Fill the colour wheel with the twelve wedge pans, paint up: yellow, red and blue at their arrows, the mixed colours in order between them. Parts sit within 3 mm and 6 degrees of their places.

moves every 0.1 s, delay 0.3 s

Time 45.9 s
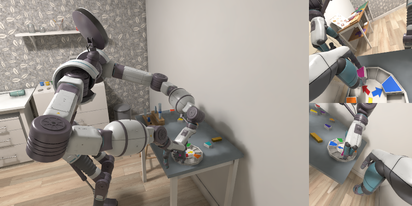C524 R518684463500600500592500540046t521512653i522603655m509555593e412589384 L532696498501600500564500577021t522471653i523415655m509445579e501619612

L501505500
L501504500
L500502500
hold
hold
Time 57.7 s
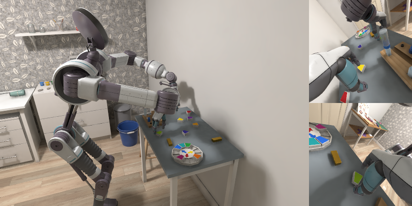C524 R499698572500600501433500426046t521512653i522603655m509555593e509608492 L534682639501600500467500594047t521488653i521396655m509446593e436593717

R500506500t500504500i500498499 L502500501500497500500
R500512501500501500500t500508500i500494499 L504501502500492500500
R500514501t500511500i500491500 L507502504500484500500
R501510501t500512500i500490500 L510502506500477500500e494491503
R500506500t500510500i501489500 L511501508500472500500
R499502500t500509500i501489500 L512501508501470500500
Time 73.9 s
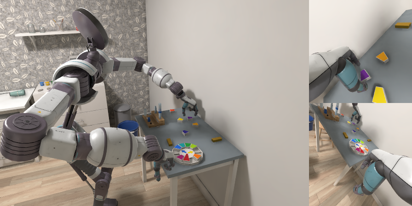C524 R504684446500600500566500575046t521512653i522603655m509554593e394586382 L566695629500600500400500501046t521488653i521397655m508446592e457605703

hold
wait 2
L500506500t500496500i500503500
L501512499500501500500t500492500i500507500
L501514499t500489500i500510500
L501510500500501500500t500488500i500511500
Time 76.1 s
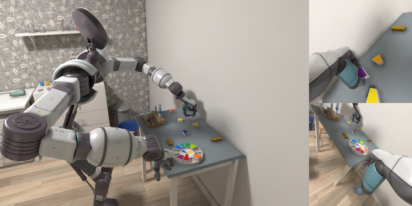C524 R504684446500600500566500575046t521512653i522603655m509554593e394586382 L564692621500600500400500500021t521471653i522415655m509445584e459604701

L481500433500495501500e533513465
L481500433500494501500m500499498e534514461
L481500434500494500500e533515458
L481499434501495500500e533515454
L481499433501495500500e532516450
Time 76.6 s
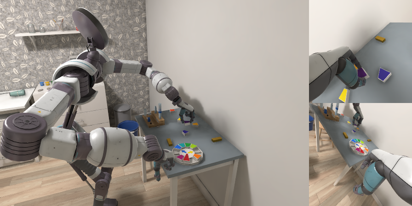C524 R504684446500600500566500575046t521512653i522603655m509554593e394586382 L554691588500600500400500491021t521471653i522415655m509445580e472610688

L481500433500495500500e530516446
L481501434500495500500e527516443
L482500434500494500500e525515440
L481500433500494500500e522515436
L481500434501495500500e519515434
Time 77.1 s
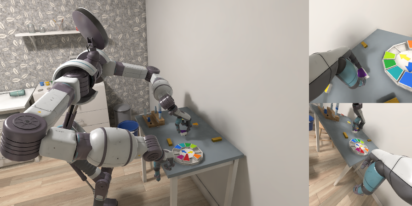C524 R504684446500600500566500575046t521512653i522603655m509554593e394586382 L543690554500600500402500481021t521471653i522415655m509444578e487618664

L481500435501495500500e515513434
L483501440500495500500e510512438
L486501448500496500500e506510446
L489504463500497500500e502509462
L493505478e500507476
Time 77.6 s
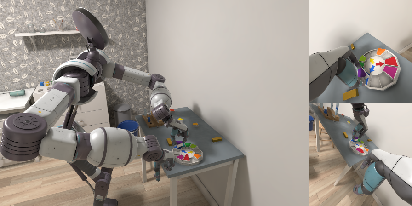C524 R504684446500600500566500575046t521512653i522603655m509554593e394586382 L532691521500600501404500471021t521471653i522415655m509444578e497626631

L498503491e500503490
L499503498e500502497
L500502500
hold
hold
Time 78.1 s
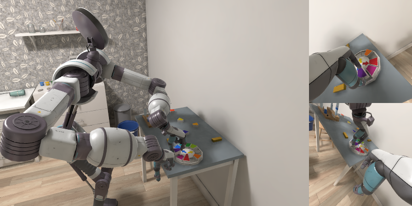C524 R504684446500600500566500575046t521512653i522603655m509554593e394586382 L528692507500600501405500467021t521471653i522415655m509444578e498630613

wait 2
L500501500
L500502498500499500500
L500504497
L500505498
L500506500
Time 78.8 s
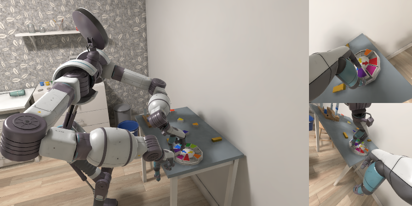C524 R504684446500600500566500575046t521512653i522603655m509554593e394586382 L528693507500600501405500467021t521471653i522415655m509444578e497630613

L500506500
L500506500
L500506500
L501506500
L501505500
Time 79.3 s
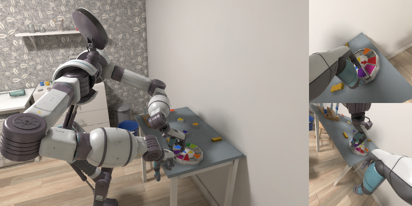C524 R504684446500600500566500575046t521512653i522603655m509554593e394586382 L528696506500600501406500467021t521471653i522415655m509444578e497632612

L500505500
L499504500
hold
hold
L500500500t502485497i502515497
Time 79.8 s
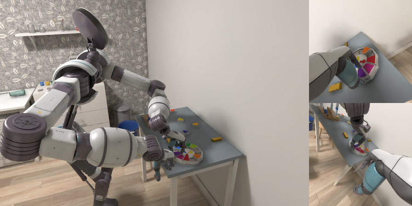C524 R504684446500600500566500575046t521512653i522603655m509554593e394586382 L528699506500600501406500467021t521471653i522415655m509444578e496633612

L500501500t501494499i501506499
Lt500501500i500499500
hold
L500498500t500501500i500499500
L500496500e502495500
L501493500t500502500i500498500
L501490501t500506500i499493500m500501503
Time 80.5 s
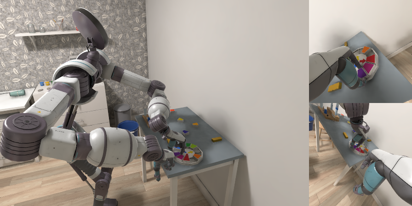C524 R504684446500600500566500575046t521512653i522603655m509554593e394586382 L528699506500600501406500467024t521473653i522413655m509444578e496634612

L503485506t500510500i499489500m500501507
L506482513500501500500t500511500i499488500m500499509
L511484526500502500500t501510500i500490500m500500508e502486528
L516489539500503500500t500506500m500500507e500485541
L522494550500504500500m500501505e497485551
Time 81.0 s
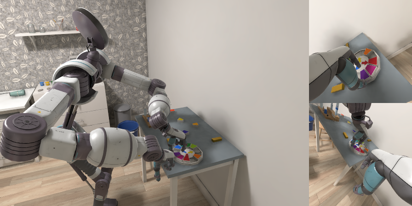C524 R504684446500600500566500575046t521512653i522603655m509554593e394586382 L528695507500600501406500467032t521478653i522407655m509445581e497631613

L524498556500504501500m500500504e492488556
L525499559500504501500m500500502e489487557
L526499559500504500500e486487556
L525501559500504500500e484487553
L525500559499504500500e481487551
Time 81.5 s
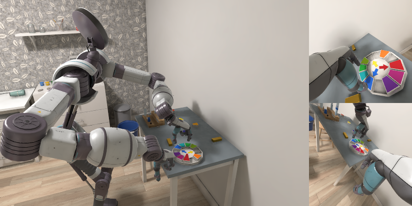C524 R504684446500600500566500575046t521512653i522603655m509554593e394586382 L539690530500600501404500473047t521488653i522397655m509446592e497624633

L526500559499504500500e480487548
L526500558500504500500e479487545
L525501558500504500500e478488541
L525500558500504500500e477488539
L525500559500504500500e477488536
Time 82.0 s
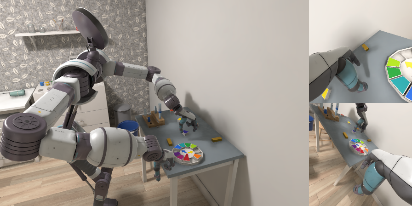C524 R504684446500600500566500575046t521512653i522603655m509554593e394586382 L553690560500600500402500480047t521488653i522397655m509446593e489617661

L525500558500504500500e478489532
L523503553500504499500e480491527
L520507545499503499500e484496520
L514511532499502500500e489500513
L509513520500502500500e493503506
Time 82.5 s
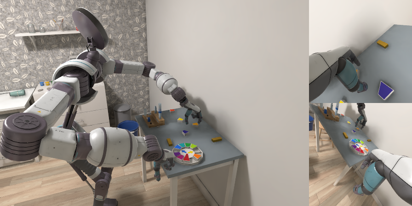C524 R504684446500600500566500575046t521512653i522603655m509554593e394586382 L567690590500600501401500488047t521488653i522397655m509446593e479611680

L503513508e497505501
L501509503e499504500
L500506500e500503499
hold
hold
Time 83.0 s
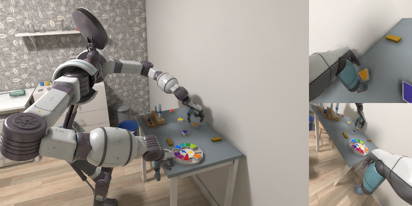C524 R504684446500600500566500575046t521512653i522603655m509554593e394586382 L573695602500600500400500491047t521488653i522397655m509446593e474611686

hold
hold
hold
L500506500t501496500i500503500
L500512500t501492500i500506500
L499514500t500489500i500510500
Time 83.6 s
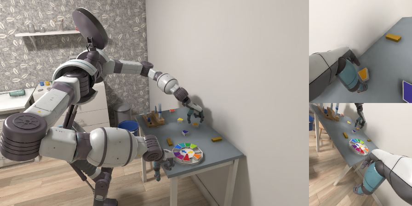C524 R504684446500600500566500575046t521512653i522603655m509554593e394586382 L573696602500600501400500491047t521488653i522397655m509446593e474612685

L500510500t500488500i500511500
L500505499t500490500i501511500
Lt500491500i500506500
Lt500493500i501506500
Lt500503500i500505500
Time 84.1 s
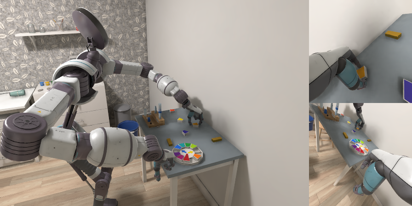C524 R504684446500600500566500575046t521512653i522603655m509554593e394586382 L573701602500600501400500491030t521476653i522408655m509446593e474614685

Lt501498499i501508498m500500499
L500499500t501491498i502514497m500501496
L500495500t501482496i502516496
L500489499t501482496m500500496
L499481494t501481496i502515496m500500496e503490501
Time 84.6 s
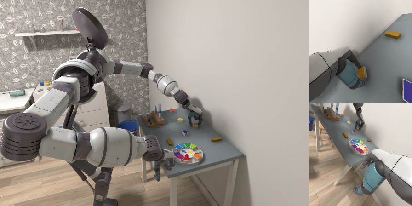C524 R504684446500600500566500575046t521512653i522603655m509554593e394586382 L573701602500600501400500491023t521474653i523415655m509446592e474614684

L499477486500501500500m500500496e506488498
L498479471500503500500i503516496m500500496e512492490
L496485457500504500500t502482496m500500496e517497482
L495492445500505500500e522502474
L495496439500505500500i502516496m500500496e524505467
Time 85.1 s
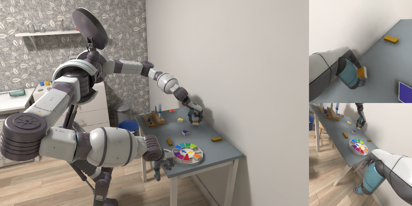C524 R504684446500600500566500575046t521512653i522603655m509554593e394586382 L572694598500600500400500492021t521472653i523415654m509446585e475611685

L494500436500505500500e525507463
L494500436500505500500e524507461
L493501436500506500500m500498498e523507459
L494499435500506500500e522506457
L494500435500506500500e521506455
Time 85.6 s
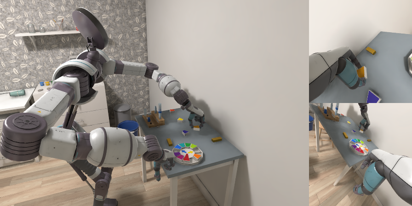C524 R504684446500600500566500575046t521512653i522603655m509554593e394586382 L569690572501600500400501500021t521472653i523415655m509446580e485612670

L494501436500506500500e519506454
L494500436500506500500e517505452
L494499437500505500500e515505451
L494501442500505500500e512505454
L495502450499504499500t503482496e509505461
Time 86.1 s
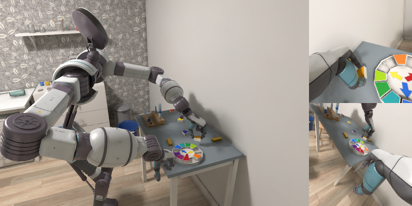C524 R504684446500600500566500575046t521512653i522603655m509554593e394586382 L565691539500600501401500510022t521472653i523415655m509444579e495615648

L497503465499503499500e505504472
L498504479e503504482
L500503491
L500504497
hold
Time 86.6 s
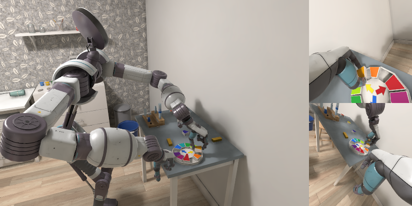C524 R504684446500600500566500575046t521512653i522603655m509554593e394586382 L561692510500600501402500518022t522472653i523415655m509444579e500618626

hold
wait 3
L500501500
L500502500500499500500
L500504500
L500505500
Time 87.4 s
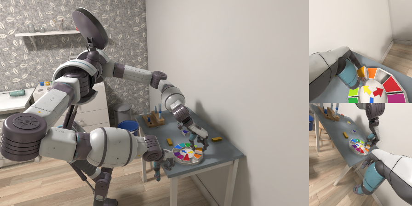C524 R504684446500600500566500575046t521512653i522603655m509554593e394586382 L561693509500600500402500518022t522472653i523415655m509444579e501619623

L500506500
L500506500
L500506500
L500506500
L500506500
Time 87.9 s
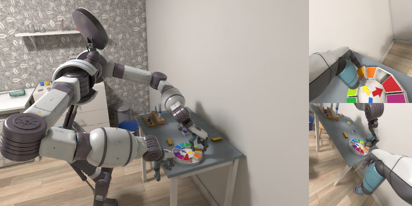C524 R504684446500600500566500575046t521512653i522603655m509554593e394586382 L561695509500600500402500517022t522472653i523415655m509444579e500620623

L500505500
L500504500
L500503500
hold
hold
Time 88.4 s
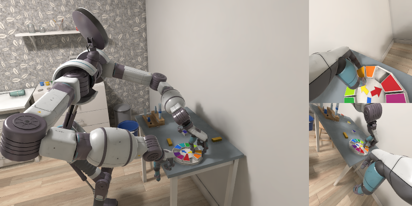C524 R504684446500600500566500575046t521512653i522603655m509554593e394586382 L561698509500600500402500518022t522472653i523415655m509444579e500622622

hold
L500500500t502488498i501511498
L500501500t500497500i500503500
Lt500501500i500499500
L500500500
L500498500t500501500
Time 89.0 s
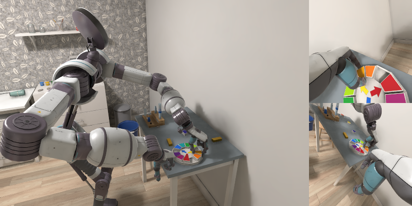C524 R504684446500600500566500575046t521512653i522603655m509554593e394586382 L561699509500600500402500518022t522472653i523415655m509444579e499622622

L500495500t500501500i500499500
L500492500t500503500i500497500
L500490501t500508500i499490500m500501505e502491502
L499486506500502500500t500510500i499488500m500502509
L497483514500505500500t500512500i499487500m500501510
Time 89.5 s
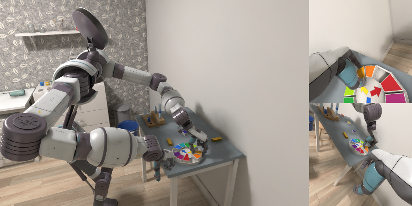C524 R504684446500600500566500575046t521512653i522603655m509554593e394586382 L561698509500600500402500518026t522474653i523413655m509444579e500622622

L493485528500509500500m500500509
L491489542500513500500t500504500e491486551
L489494554500517501500m500500504e485484563
L487498561500520501500e479483568
L486501564500521501500e474483569
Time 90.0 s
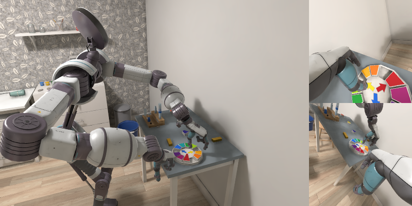C524 R504684446500600500566500575046t521512653i522603655m509554593e394586382 L560691514501600500403501524045t522487653i522398655m509446589e500617631

L486500564499522501500e472480565
L486500564499522501500e470478560
L486500563500521501500e469477554
L488503558500519501500e472478543
L489508549499516502500e477483533
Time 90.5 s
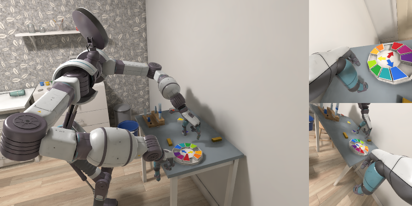C524 R504684446500600500566500575046t521512653i522603655m509554593e394586382 L555690544502600501417501555046t522488653i522397655m509446593e490609663

L493512536499512502500
L496514523500507501500
L498512510
L498511503500501501500
hold
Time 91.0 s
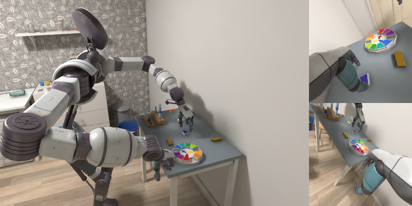C524 R503684446500600500566500575046t521512653i522603655m509554593e394586382 L549692571501600500437501578046t522488653i522397655m509446593e478600684

hold
L501500500
hold
hold
hold
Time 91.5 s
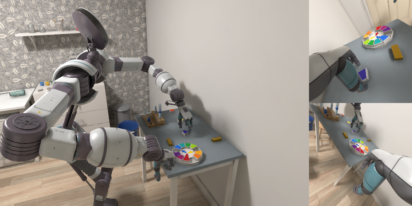C524 R504684446500600500566500575046t521512653i522603655m509554593e394586382 L549696574501600500440501580046t522488653i522397655m509446593e477601685

L501506500t500496500i500503500
L501512500t500492500i500506500
L501514500t500489500i500510500
L501511500t499488500i500511500
Lt500490500i501511500
L500502500t500491500i501506500
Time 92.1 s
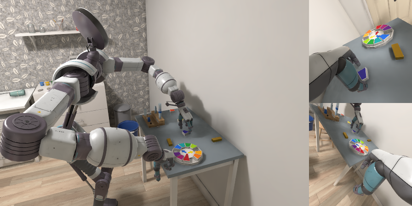C524 R504684446500600500566500575046t521512653i522603655m509554593e394586382 L549699574500600500440500580042t522485653i522399655m509446593e477603685

Lt500493500i501506500
Lt500502500i500502500
Lt501497499i501508498m500500499
L500499501t501490498i501514497m500501496
L500495501t501483496i502517496
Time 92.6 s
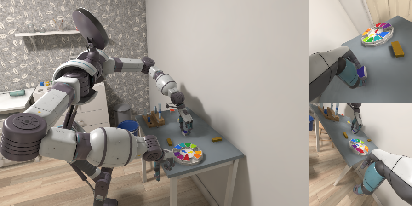C524 R504684446500600500566500575046t521512653i522603655m509554593e394586382 L550702574500600500440501580023t521471653i523411655m509446593e477605684

L500488500500501500500m500500496e501490501
L499481496500504500500t501482496i502517496m500500496e503485500
L497477492500509500500m500500496
L495480485501517500500t502483496m500500496
L493484480500524500500m500500496
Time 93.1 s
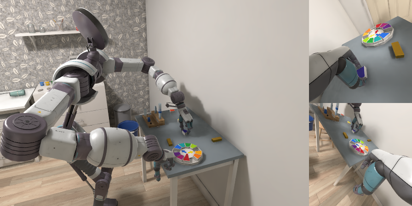C524 R504684446500600500566500575046t521512653i522603655m509554593e394586382 L550700574500600500440501580021t521472653i523415654m509446589e477603685

L492491474500529500500e512512483
L491496472500532500500m500500496e511527480
L489500470500535501500e515530473
L489500469499537501500e519523467
L489500467499538500500m500499498e522517461
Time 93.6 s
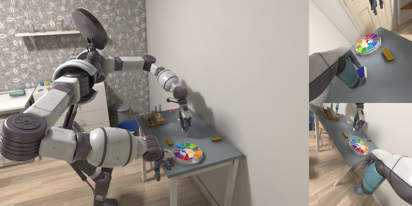C524 R504684446500600500566500575046t521512653i522603655m509554593e394586382 L547690566501600500469500595021t521471653i522415654m509446583e481599680

L490500467500538500500e524513456
L489501468501538500500e525510451
L489501468501537501500e524507448
L489499468501537500500e523504445
L489500468501537500500e522502443
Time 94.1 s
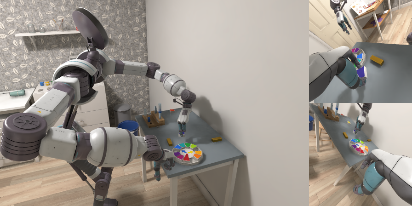C524 R504684446500600500566500575046t521512653i522603655m509554593e394586382 L540690550501600499532501595021t521471653i522415654m509445579e490611663

L489501467501538500500e520500440
L489501467501538500500e517498438
L490500467501538500500e513496438
L490500468501537499500e511494438
L490502471501534499500e507495443
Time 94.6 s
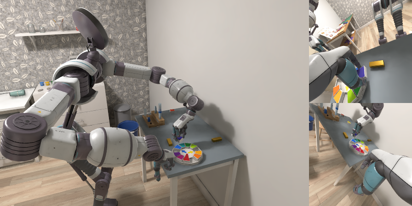C524 R504684446500600500566500575046t521512653i522603655m509554593e394586382 L534691534500600498584501554021t521471653i522415654m509445579e500613636

L491502475502530499500e504495450
L493504481502523499500e501500462
L496506488501515499500e499506475
L499504494501507499500e498509488
L500503499e497510496
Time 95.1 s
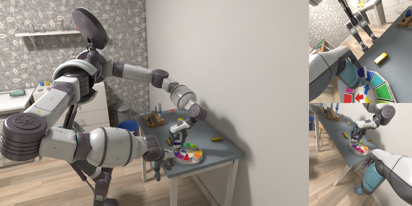C524 R504684446500600500566500575046t521512653i522603655m509554593e395586382 L528691518499600498600501495021t521471653i522415654m509445579e503611607

L499503500
hold
L500501500500500500500
hold
hold
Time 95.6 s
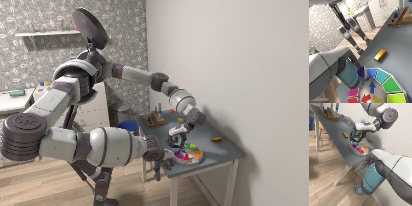C524 R504684446500600500566500575046t521512653i522603655m509554593e394586382 L527693515500600500598500481021t521471653i522415654m509445579e502615600

hold
L500501499500499500500
L500502498500498500500
L500504499500498500500
L500505500
L500506500
